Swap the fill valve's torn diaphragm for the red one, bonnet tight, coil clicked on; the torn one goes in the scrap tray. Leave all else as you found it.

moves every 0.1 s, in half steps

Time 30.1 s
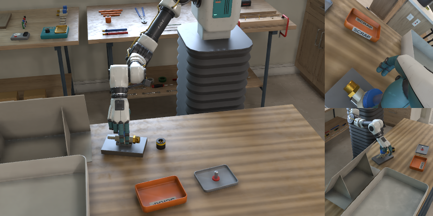C533 R465715539500600500505500400079t516496624i523590625m506590625r490540566l479539560e476683640

R482494511t492509500
R494494516t496509500
R501496520500502500500t500507500
R506496520500530500500t504502501
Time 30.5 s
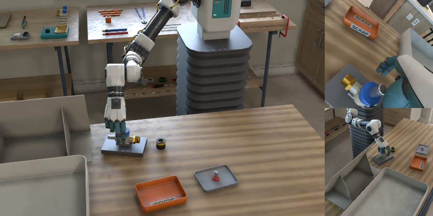C533 R463715541500600500505500400069t509506624i523590625m506590625r490540566l479539560e472682643

R508496515500566500500t506499501
R509496511500590500500t505498501
R506496508500596500500
R505496507500596500500t501499500
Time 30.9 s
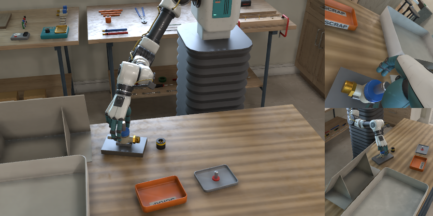C533 R464715543500600500456500410071t515504625i523590625m506590625r490540566l479539560e481688643

R505496507500596500500
R505496507501598501500
R505496507501598501500
R506496505501598501500
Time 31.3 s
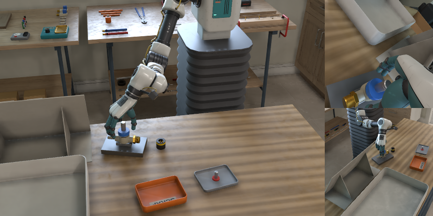C533 R464715544501600500411500454071t515504625i523590625m506590625r490540566l479539560e496690633

R506496505501596501500
R504494504501596501500
R502494504501592501500
R503494503501564501500
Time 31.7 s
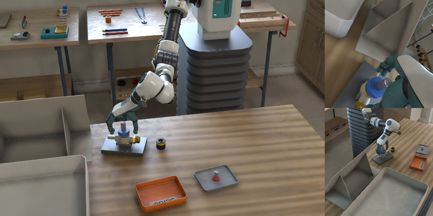C533 R464715545500600500401500514071t515504625i523590625m506590625r490540566l479539560e506681619

R502494504500530500500
hold
R502496504
hold
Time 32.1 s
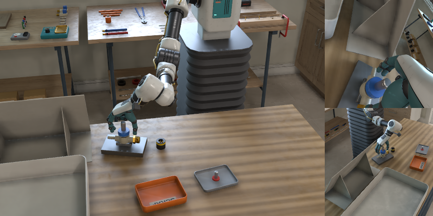C533 R464715545500600500404500528071t515504625i523590625m506590625r490540566l479539560e507677616

Rt500504500i500494500m500495500
hold
Rt500504500i500494500m500495500
Rt500504500i500494500m500495500
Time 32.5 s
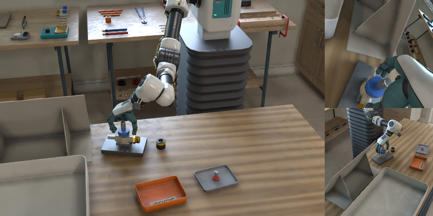C533 R465715545500600500404500527062t515507625i523584625m506585626r490540566l479539560e507677616

Rt500504500i500495500m500495500
Rt500504500i500495500m500495500
Rt500504500i500495501m500495500
Rt500504500i500495500m500495500
